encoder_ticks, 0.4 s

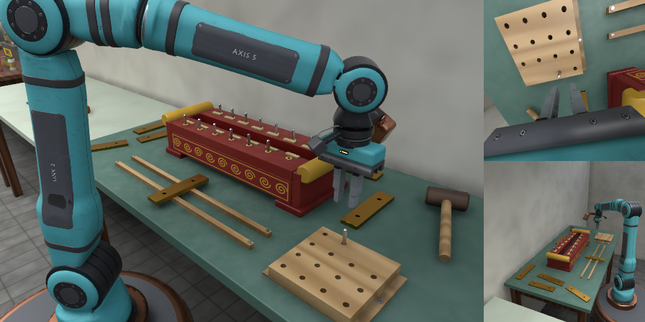R joints 49 1 106 0 73 -52, 460 -449 889, 0 1 -100, -6 100 1, 22. Camera -94 -809 1280, 57 70 -43, 76 -65 -3
2600,2065,3250,2053,2876,1454,22

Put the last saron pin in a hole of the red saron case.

2614,2087,3307,2049,2796,1441,22
